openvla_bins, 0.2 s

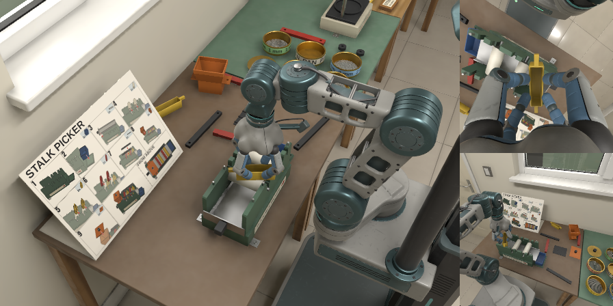R 63 32 1150, 0 66 75, -69 54 -48, 39, tips 0 -29 156, 29 0 157, 0 29 157, -29 0 157. Camera 1115, 0 -66 -75

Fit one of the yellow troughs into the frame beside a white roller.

133 104 155 129 145 150 38 128 128 128 129 127 129 128 128 128 128 127 128
